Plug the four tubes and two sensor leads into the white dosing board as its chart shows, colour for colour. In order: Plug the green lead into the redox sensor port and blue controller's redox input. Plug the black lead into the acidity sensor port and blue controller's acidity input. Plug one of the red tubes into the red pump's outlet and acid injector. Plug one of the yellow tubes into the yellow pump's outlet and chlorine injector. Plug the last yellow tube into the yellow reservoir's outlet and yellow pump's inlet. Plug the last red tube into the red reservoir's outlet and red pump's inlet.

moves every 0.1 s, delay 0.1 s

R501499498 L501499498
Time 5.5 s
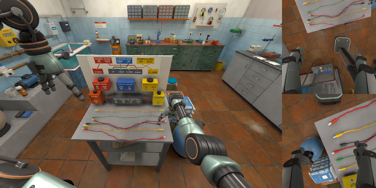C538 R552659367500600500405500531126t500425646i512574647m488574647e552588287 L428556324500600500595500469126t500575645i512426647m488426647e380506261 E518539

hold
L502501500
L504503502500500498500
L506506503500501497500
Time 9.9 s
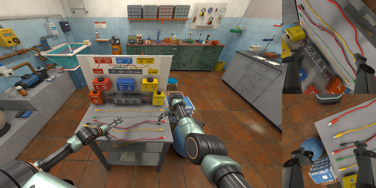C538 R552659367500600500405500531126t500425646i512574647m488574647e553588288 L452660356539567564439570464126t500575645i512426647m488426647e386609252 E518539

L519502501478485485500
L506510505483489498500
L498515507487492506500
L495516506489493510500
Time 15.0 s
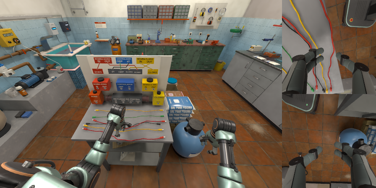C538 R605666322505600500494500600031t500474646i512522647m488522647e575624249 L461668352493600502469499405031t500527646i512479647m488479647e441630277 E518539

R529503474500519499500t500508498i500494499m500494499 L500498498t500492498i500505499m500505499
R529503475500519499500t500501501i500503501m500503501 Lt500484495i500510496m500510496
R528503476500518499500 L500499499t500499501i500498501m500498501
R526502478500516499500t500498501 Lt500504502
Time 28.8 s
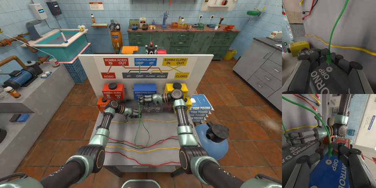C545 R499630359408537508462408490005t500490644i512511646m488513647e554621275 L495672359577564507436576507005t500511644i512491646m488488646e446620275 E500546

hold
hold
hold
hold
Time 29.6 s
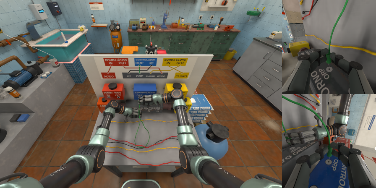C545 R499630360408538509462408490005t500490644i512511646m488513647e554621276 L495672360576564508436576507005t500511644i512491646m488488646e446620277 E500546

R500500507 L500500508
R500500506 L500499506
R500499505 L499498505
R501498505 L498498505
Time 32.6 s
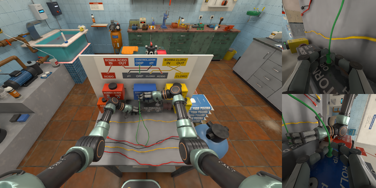C545 R499631366408538508461408490005t500491644i512512646m488513648e554617282 L494672366576564507436576507005t500511644i512491645m488488646e445615284 E500546

Rt500513493i500489495m500486493 Lt500487493i500509495m500511494
Rt500495500i500504500m500502498 Lt500504500i500494500m500497499
Rt500488501i500509500m500507499 Lt500510502i500489501m500492500
Rt500487501i500510500m500508499 Lt500511502i500488501m500491500
Ri500508501m500507500 Lt500510502i500492501
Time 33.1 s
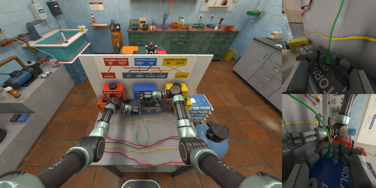C545 R499631366408538508461408490012t500486644i512515646m488515646e554617282 L494672366576564508436576507012t500514644i512486646m488485646e446615283 E500546

R500499499t500497501i500503501m500503500 Lt500504500i500497500m500497500
Lt500501500
Ri500499500m500499500 Lt500499500
Rt500501500 Lt500499500m500501500
hold
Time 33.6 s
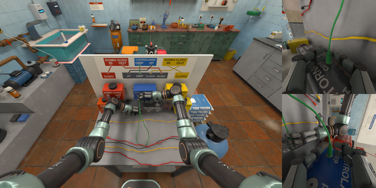C545 R499631366408538508461408490026t500478646i512521647m488521646e554617282 L494672366576564508436576507026t500522645i512479646m488479646e446615283 E500546

hold
R505497497 L496496498
R513494495 L490491496
R521495487500503499500 L484489490500498501500
R525499475501507497500 L480489481500494502500
R526506463501511494500 L477491470500491503500
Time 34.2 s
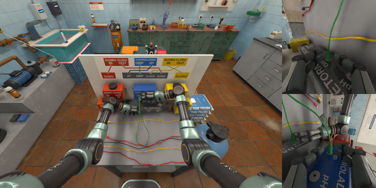C545 R504629364408539510460409491026t500478646i512521647m488521646e558619279 L491670364576564508435576506026t500522645i512479646m488480646e444618280 E500546

R523510455500513493500 L478494461500489504500
R519513453500514492500 L481498457500487505500
R517516454500515492500 L481501457500485506500
R516517455499516492500 L482503458500485506500
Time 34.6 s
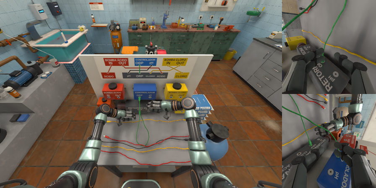C545 R514634348416548526450413499026t500478646i512521647m488521646e564629256 L481668350569569520430572495026t500522645i512479646m488480646e440628259 E500546

R517518456498516491500 L482504459499485506500
R517517457497516491500 L482504460499485506500
R517517459497516492500 L483503461498485506500
R518518462496516492500 L483504462498485506500
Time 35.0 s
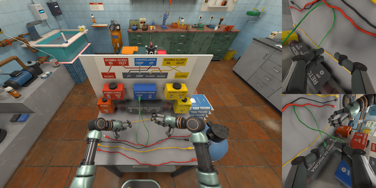C545 R522642330431559543441421514026t500478646i512521647m488521646e565631229 L473669334557575534427565478026t500522645i512479646m488480646e440632235 E500546

R519517466495516492500 L482504465497485506500
R520517471495516492500 L481504467496485506500
R521517475494516492500 L481503470496485506500
R522516480493515492500 L481502474496486506500
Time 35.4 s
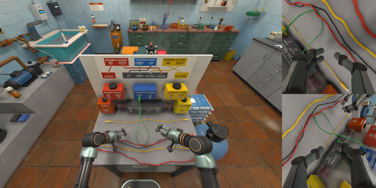C545 R530649316450569553438429533026t500478646i512521647m488521646e561627208 L465671319541581541429557459026t500522645i512479646m488480646e441629216 E500546

R524514484492515493500 L480502479495486506500
R526514489492515494500 L479502484494486506500
R526513494491515494500 L478501488494486505500
R526512497490515494500 L478500492494486505500
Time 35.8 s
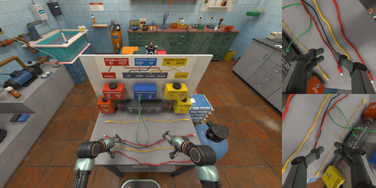C545 R541656309470579554441440554026t500478646i512521647m488521646e559623200 L456673310525587542435548441026t500522645i512479646m488480646e443626206 E500546

R526511500490515495500 L477499496493486504500
R526511502490516495500 L477499500492486504500
R526510504490515496500 L478499503492486504500
R525508505490515497500 L479499504492486504500
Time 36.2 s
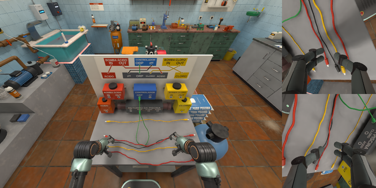C545 R551661309485586548450452572026t500478646i512521647m488521646e562625203 L447673307513591538444539427026t500522645i512479646m488480646e439626207 E500546

R525508506489515497500 L480498505492486503500
R524507507489515497500 L482498506491486503500
R524507508489515498500 L481498507491486503500
R524506508489516499500 L482498507491486502500
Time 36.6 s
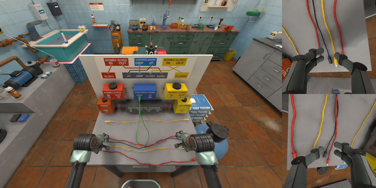C545 R563665311500594534468468589025t500478646i512521647m488521646e569628214 L437672309500596527462525411026t500522645i512479646m488480646e434629215 E500546

R524505509489516499500 L482498507492486501500
R523505509490515500500 L483497508492486501500
R524505509490515501500 L482497509491486501500
R524505509490515501500 L483497509492486500500
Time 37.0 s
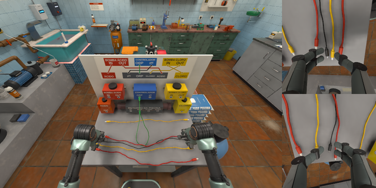C545 R574668314507598518489483598025t500478646i512521647m488520646e578629227 L430672312494599515481513403026t500522645i512479646m488480646e428630226 E500546

R522504508490514501500 L485497508493487500500
R518502507492512501500 L486497506494490500500
R514501505494509501500 L490497504496493500500
R509500502496505501500 L494498501498495499500
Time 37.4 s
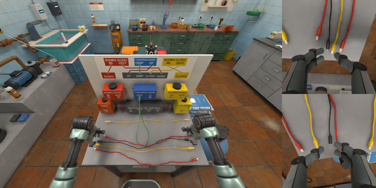C545 R582670317508600504508496600025t500478646i512521647m488521646e586627238 L424671315492600503497503400026t500522645i512479646m488480646e422630236 E500546

hold
R500499499 L499499499
hold
hold
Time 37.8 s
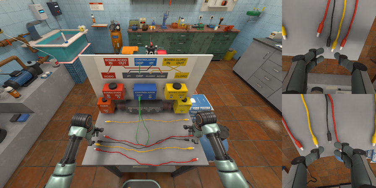C545 R585671318507600498514501599025t500478646i512521647m488521646e588626241 L421670316493600500503500400026t500522645i512479646m488480646e420629238 E500546

hold
hold
L505506500500503500500t500497500i500502500m500503500
L509512501500506500500t500495500i500504500m500504500
L510514501499506501500m500504500
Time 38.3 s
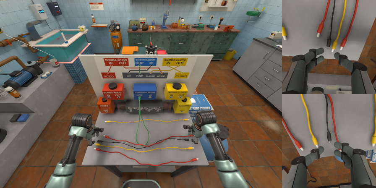C545 R585671318507600499514500599025t500478646i512521647m488521646e588626241 L422671316493600500502500400025t500522645i512479646m488480646e421630238 E500546

L509514501500505500500t500495500i500504500m500504500
L506512500500504500500t500495500i500504500m500504500
L502510499t500495500i500504500m500504500
L500509499t500495500i500504500m500504500
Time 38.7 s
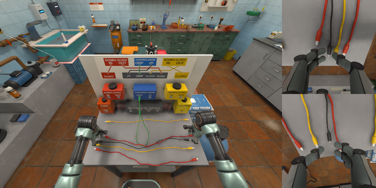C545 R585671318507600499514500599025t500478646i512521647m488521646e587626241 L425677317493600500494500400014t500515645i512484646m488485646e427631238 E500546

L499508499i500504500m500504500
L500508499i500504500
L500507499t500495498i500503499m500504499
L500504499t500500501i500502500m500501500
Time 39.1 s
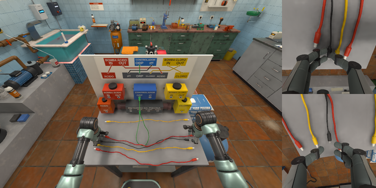C545 R585671318507600499514500599025t500478646i512521647m488521646e588626241 L426681317493600500493499400006t500511645i512488646m488489646e428631238 E500546

Lt500496498i500503499m500503499
hold
Lt500496498i500503499m500503499
hold
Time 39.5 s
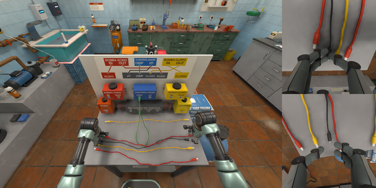C545 R585671318507600499514500599025t500478646i512521647m488521646e587626241 L426682317493600500493499400001t500508644i512490646m488491646e428631238 E500546

Lm500503499
hold
L500500501
L500500504
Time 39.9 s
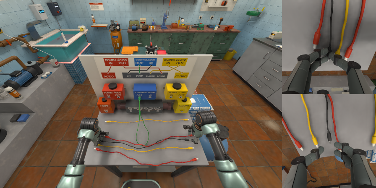C545 R585671318507600499514500599025t500478646i512521647m488521646e587626241 L426682317493600500493499400000t500508644i512490646m488491646e428631238 E500546

L500500506i500503499
L500500505
L500500503
hold
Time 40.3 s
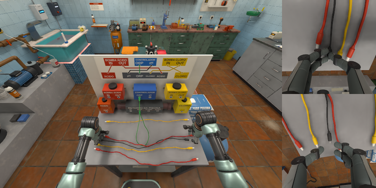C545 R585671319507600499514500599025t500478646i512521647m488521646e587626241 L426682319493600500493499400000t500507644i512491646m488493645e429631240 E500546

hold
hold
L499493499t500499500i500500499m500499500
L498486498t500506501i500495500m500494500
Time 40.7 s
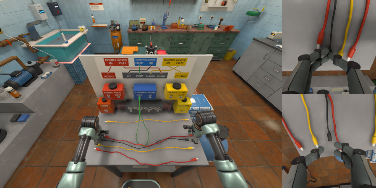C545 R585671319507600499514500599025t500478646i512521647m488521646e587626241 L426682319493600500493499400000t500507643i512492646m488493645e429631240 E500546

L494479498t500513502i500489501m500489501
L490477499t500515502i500488502m500488501
L489479500
L490483500
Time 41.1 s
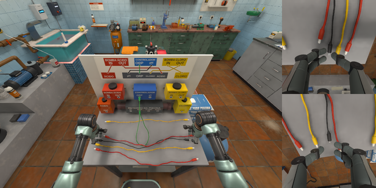C545 R585671318507600499514500599025t500478646i512521647m488521646e587626241 L424675319493600500493500400016t500517645i512484646m488484646e425630240 E500546

L494491499
hold
hold
hold
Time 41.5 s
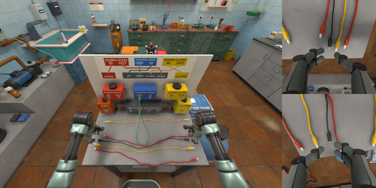C545 R585671318507600499514500599025t500478646i512521647m488521646e588626241 L421671319493600500493500400025t500522646i512480647m488480646e421629241 E500546

hold
R495506500501498500500t500506500i500495500m500496500
R491512501501496500500
R490515501500495500500i500495500m500496500
R492513501500496500500t500506500i500495500m500496500
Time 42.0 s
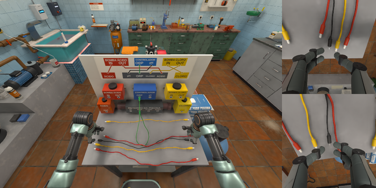C545 R584673319507600499512500599021t500481646i512519647m488519646e584627241 L421671319493600500493499400025t500522646i512480647m488480646e421629242 E500546

R495511500t500505500i500495500m500496500
R499509499500499500500t500505500i500495500m500496500
R500508499i500495500m500496500
R500508499t500501500i500499500m500498500
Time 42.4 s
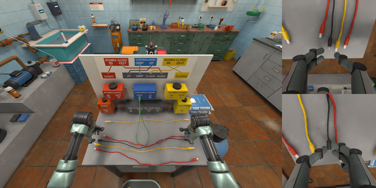C545 R581678319507600499508500600009t500487646i512513647m488514646e581629240 L421671319493600500493499400025t500522646i512480647m488480646e421629241 E500546

R500508499t500505498i500497499m500497499
R500508499t500500499i500499500m500497500
Rt500499500m500498500
R500501499
